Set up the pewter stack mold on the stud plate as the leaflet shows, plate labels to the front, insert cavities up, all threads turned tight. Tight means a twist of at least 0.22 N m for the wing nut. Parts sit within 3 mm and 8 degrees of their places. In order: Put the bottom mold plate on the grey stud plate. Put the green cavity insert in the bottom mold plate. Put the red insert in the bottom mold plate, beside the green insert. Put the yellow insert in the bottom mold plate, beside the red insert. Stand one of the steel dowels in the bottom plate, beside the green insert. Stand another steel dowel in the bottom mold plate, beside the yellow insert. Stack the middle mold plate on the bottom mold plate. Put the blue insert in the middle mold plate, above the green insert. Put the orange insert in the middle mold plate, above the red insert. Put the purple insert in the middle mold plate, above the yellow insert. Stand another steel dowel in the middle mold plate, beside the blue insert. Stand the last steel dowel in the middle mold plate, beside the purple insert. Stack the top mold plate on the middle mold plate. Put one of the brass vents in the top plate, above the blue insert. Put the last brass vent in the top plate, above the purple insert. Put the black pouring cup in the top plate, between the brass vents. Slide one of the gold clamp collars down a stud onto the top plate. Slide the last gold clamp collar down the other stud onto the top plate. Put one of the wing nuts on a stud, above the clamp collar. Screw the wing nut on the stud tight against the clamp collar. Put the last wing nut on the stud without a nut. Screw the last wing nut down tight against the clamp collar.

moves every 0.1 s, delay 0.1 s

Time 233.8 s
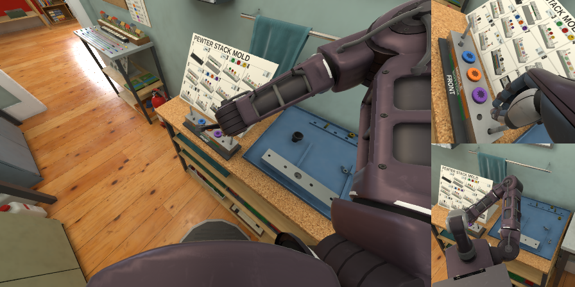C556 R504604328501600504507496600002t513531604i520546606m505546605r492536548l481535544e561526302

R499510499e498506503
hold
hold
hold
R499500499500499500500
hold
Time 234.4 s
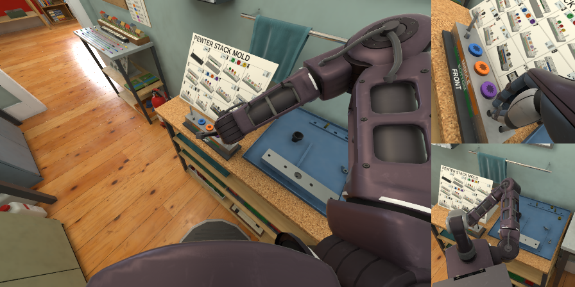C556 R504609328500600504507496600002t513531604i520546606m505546605r492536548l481535544e560530304

R498501498
R498501499500500501500
R498502499
R499502499
R499503499
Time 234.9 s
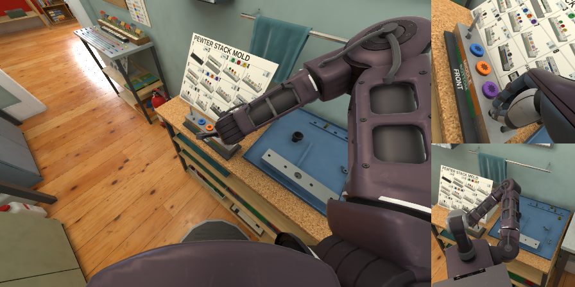C556 R504610328499600504506496600002t513531604i520546606m505546605r492536548l481535544e560530304

R499503499
R499503500
R499503500
R499503499
R499503499
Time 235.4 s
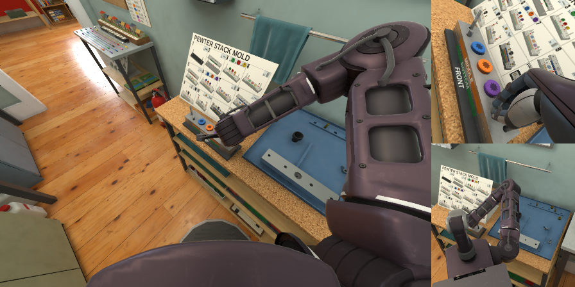C556 R504612328499600504506496600002t513531604i520546606m505546605r492536548l481535544e560532305

R499502499
R499501499
hold
hold
Rt499503499i500498499m500498499
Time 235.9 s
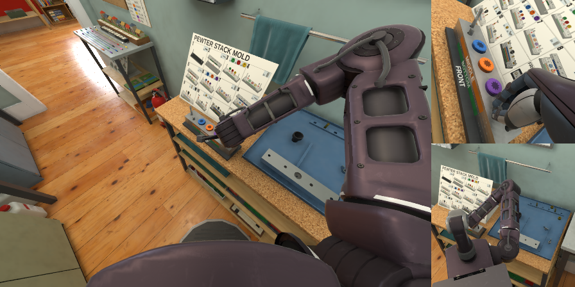C556 R504613327499600504506496600002t513531604i520546606m505546605r492536548l481535544e560533305

Rt500499500i500499500m500499500
Rt500498500i500502500m500502500
Rt500496500i500504500m500504500
Rt500495500i500508500m500507500r500500501l500500501
Rt500496500i500507500m500506500r500499504l500499503
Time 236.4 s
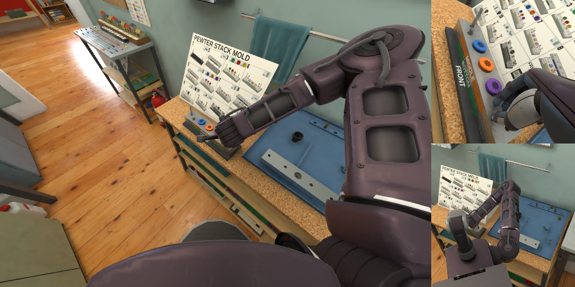C556 R504613327499600504506496600008t513528604i520548606m505549605r492536548l481535544e560533305

Rt500499500i500504500
Ri500501500m501501500r500498505l501498504
Ri500499500l501499504
Rl501499505
Rr500500501
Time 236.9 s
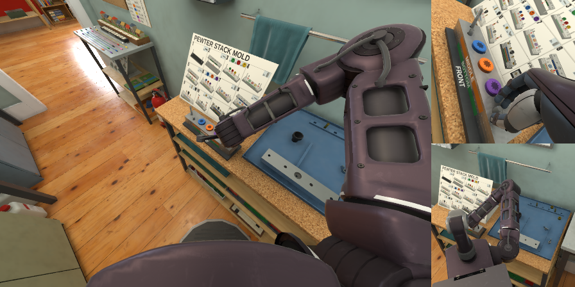C556 R504612328499600504506496600015t513526604i520553606m505553605r492534554l482533548e560533305

Rr500500501l500500504
hold
R500501500
R500495500l500501503
R500486500
R499475500500500500500l500501500
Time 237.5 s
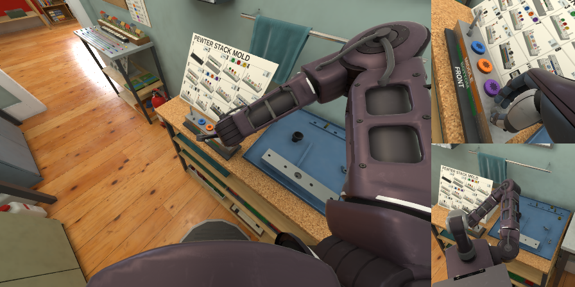C556 R504611327500600504506496600014t513526604i520553606m506553605r492534555l482533552e560532305

R499468499l500500499e504476490
R499470499e504477490
R499475499l500500499e504482491
R499486499l500500499
hold
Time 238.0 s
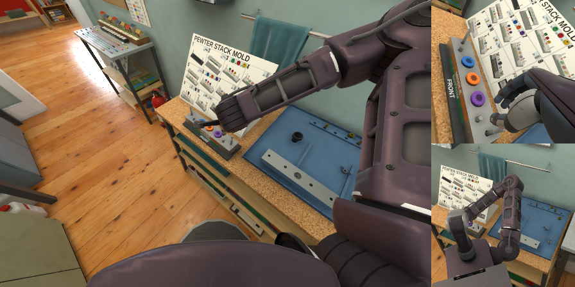C556 R504597327500600504506496600014t513526604i520553606m506553605r492534555l482533551e562522301

hold
hold
B502502499
B507509494
B515518488
R496500502 B523528482
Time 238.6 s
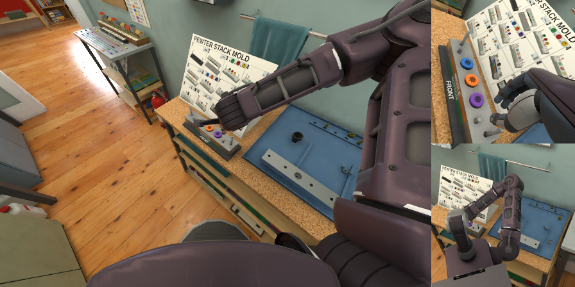C556 R503597328499600504506496600014t513526604i520553606m506553605r492534555l482533551e561522301

B529536477
B534542473
B539546470
B541548468
B541548468
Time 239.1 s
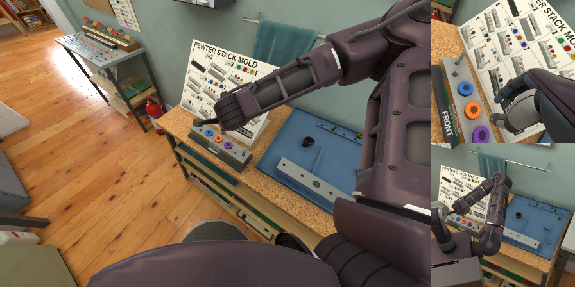C556 R503597328500600504506496600014t513526604i520553606m506553605r492534555l482533551e562521301

B540548468
B537544471
B532539475
B527533478
B520524484
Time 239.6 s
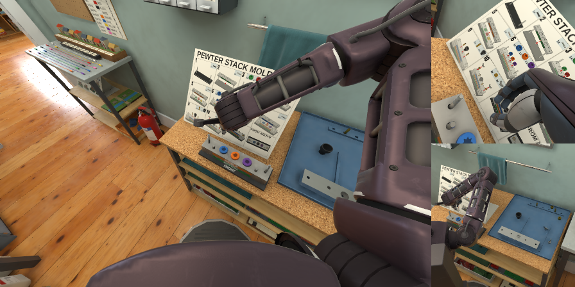C556 R504597327500600504506496600014t513526604i520553606m506553605r492534555l482533551e563521300

B512514490
B505505496
hold
hold
hold
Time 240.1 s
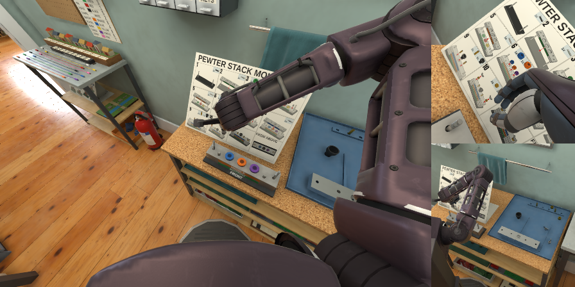C556 R504597327500600504506496600014t513526604i520553606m506553605r492534555l482533551e563521300

hold
hold
hold
R500498500
R506493502
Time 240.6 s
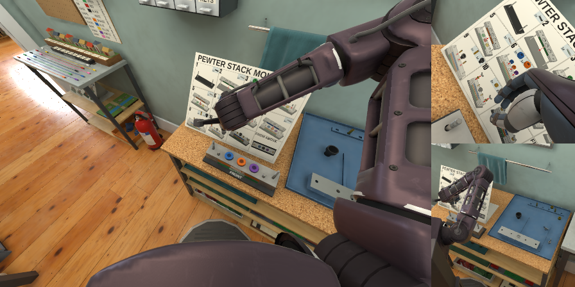C556 R504597328500600504506496600014t513526604i520553606m506553605r492534555l482533551e562521300

R515486506500501500500
R526478509500502500500
R534470512500503500500
R538465513500503500500e536487469
R539464512500504500500
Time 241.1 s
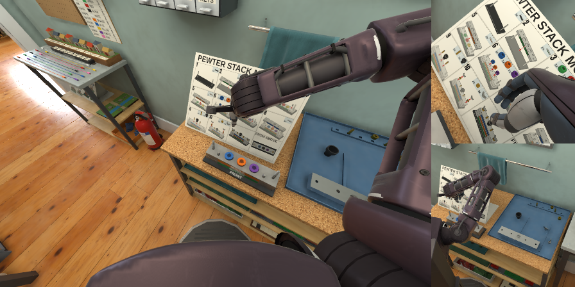C556 R514588331499600504509496600014t513526604i520553606m506553605r492534555l482533551e573518293

R539463510500504500500
R540463509499504499500
R540464507499504499500
R539467506500504500500
R540474503500504500500e521504474
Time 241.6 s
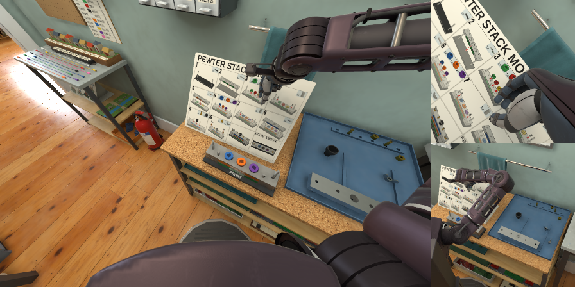C556 R535570337499600503515497599014t513526604i520553606m506553605r492534555l482533551e589516277

R541481500500504499500
R544487497500504499500
R547492493499505499500
R549497488499506500500
R547500484499506500500
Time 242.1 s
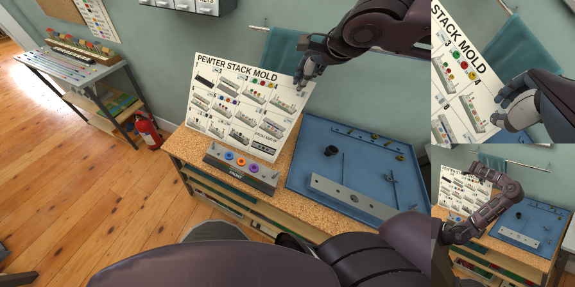C556 R558560336500600503522498597014t513526604i520553606m506553605r492534555l482533551e601522264

R541503482500505499500e519527473
R534507481500504499500e515524474
R532515479500504499500e514526471
R526520480499504499500e511525475
R513514489e506515486
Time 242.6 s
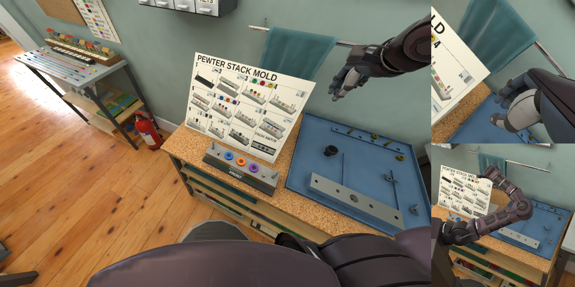C556 R579564327500600502531498595014t513526604i520553606m506553605r492534555l482533551e610536249

R502505497e502505496
Re500500500
R499500500500500500500
hold
hold
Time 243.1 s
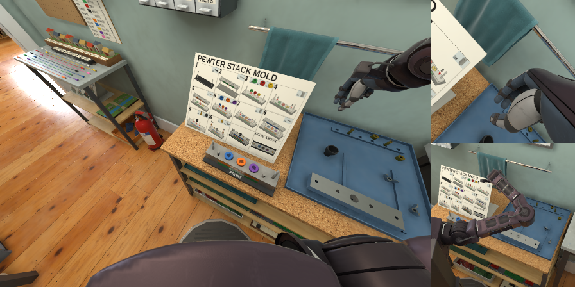C556 R582567324500600502533498595014t513526604i520553606m506553605r492534555l482533551e612539246

hold
R498500500
Re500498500
Re501497499
R499500500e502496499
